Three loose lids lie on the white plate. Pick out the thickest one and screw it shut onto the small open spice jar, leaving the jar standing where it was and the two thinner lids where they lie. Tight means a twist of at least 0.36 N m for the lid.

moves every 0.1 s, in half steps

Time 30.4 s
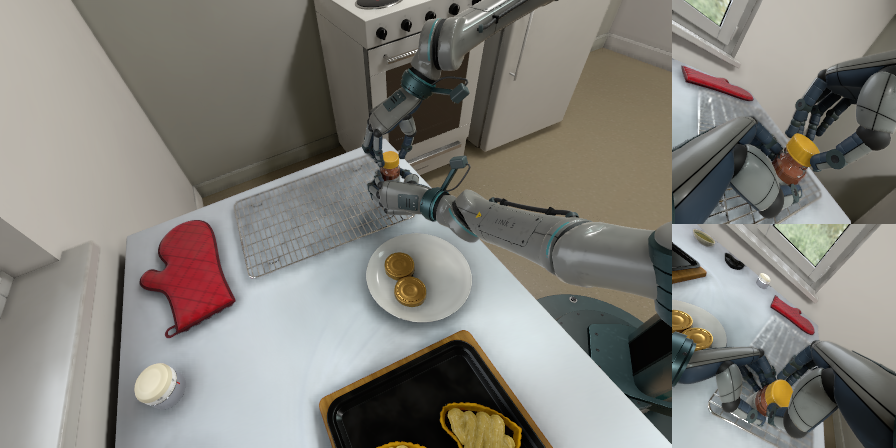C548 R510614391500600500402500481033t515524621i521570623m504573623r487565619l473567608e612551434 L509626394487527595599505512033t513481622i516434622m503433623r486432619l472438608e568568286

R497500501500592500500t505542479i499471491m500486496e487446437
R496500503499596502500t505541479i498471491m501485496r500499500l500499500
R495500502499598502500i498470490m501485495
R495500502500596500500e476516401
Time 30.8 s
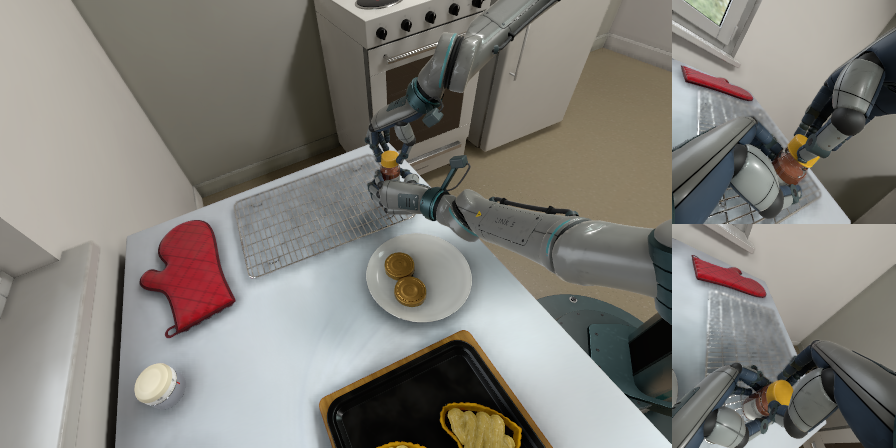C548 R510614392500600500412500548030t516526621i518570623m504572623r487564619l473567608e608543418 L509626394487528595599505512033t513481622i516434622m503433623r486432619l472438608e568568286

R497500501500594500500
R497500501502582501500
R500498500502558501500
R502498501500532500500
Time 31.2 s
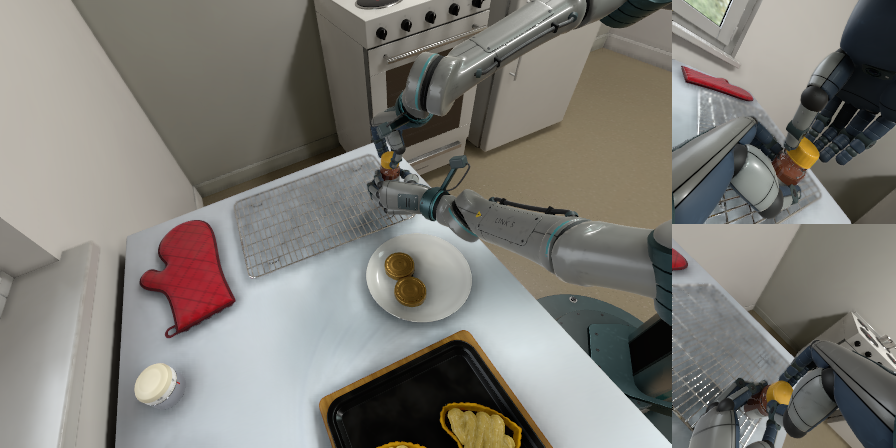C548 R509614392500600500453500588030t517526621i516570623m503572623r487564619l473566608e604554397 L509625394487527595599505512033t512481622i516434622m503433623r486432619l472437608e568568286

hold
Rt502541479
hold
Rt501540480
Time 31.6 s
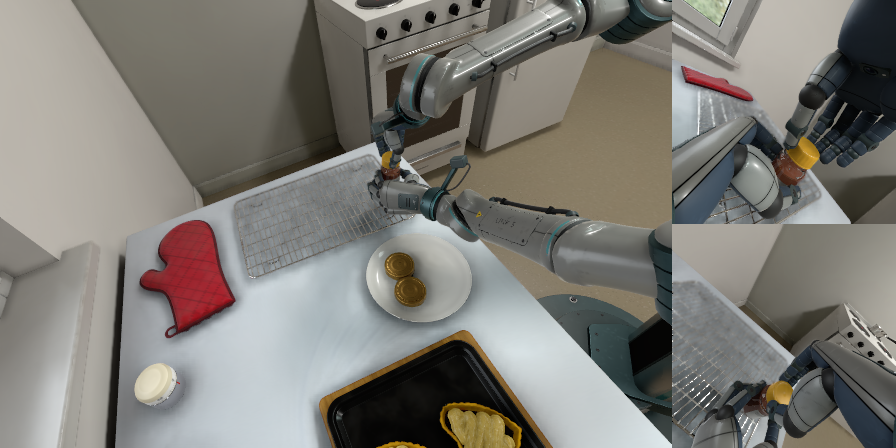C548 R509614392500600500458500591030t517526621i516570623m503572623r487564619l473566608e604557394 L509625394487527595599505512033t512481622i516434622m503433623r486432619l472437608e568568286

R500498500t500520493i502485497m501494498
R498498499502498501500t501500500i500501500m500501500
R498498499502496501500t501498500i499503500m500502500r500503500l500503500 Lt507452477r500505499
R500498500500494500500t501496500i498505500m500504500r500505500l500505500e499494520
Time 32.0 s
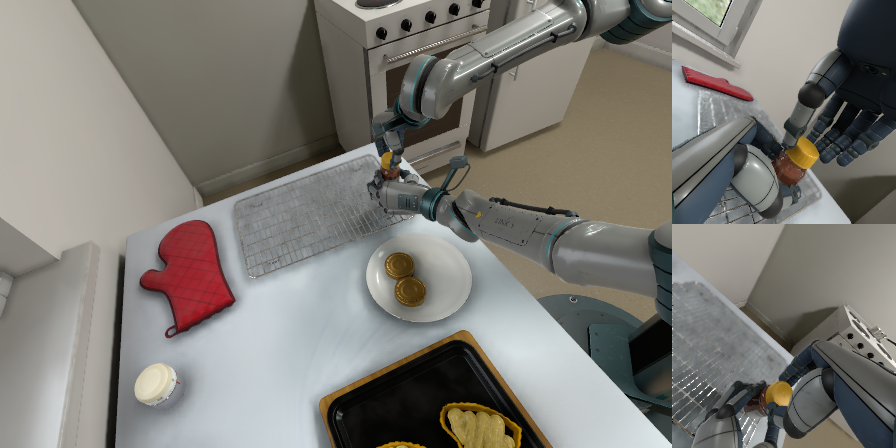C548 R509614391500600501457499590034t517523622i517572623m503573623r487565619l473567608e604556394 L509625394487527595599505512033t512481622i516434622m503433623r486432619l472438608e568568286

R499498502500482500500t499489500i500511500m500512500r500515500l500515499e500478545
R499500502500462500500t498488500i503510500m501509500r500515500l500514498
R502498501500438500500i503506500m501504500
R505500498501416498500t498498500i504501500
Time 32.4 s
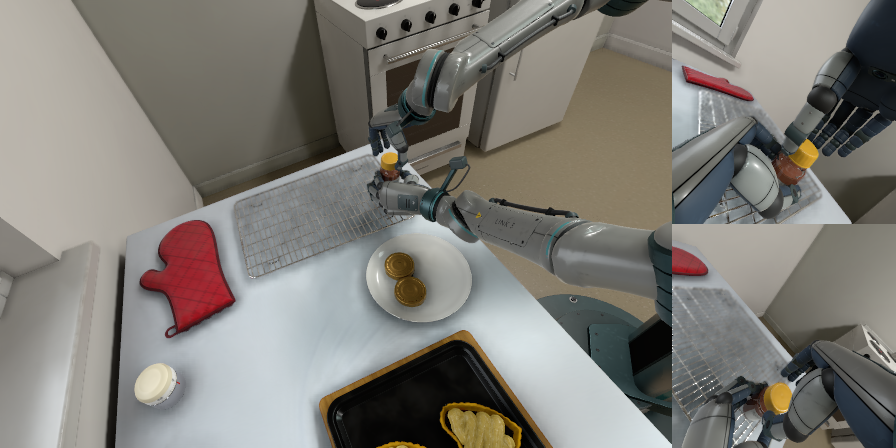C548 R509614392500600501434499575055t516512622i518582623m504583623r487580619l473581606e605548407 L509626393487527595599505512033t512481622i516434622m503433623r485432619l472438608e568568286

R505500498499406497500
R505500498498400499500t499502500
R504498500498404499500e523520592
R504500500500410500500t500501500
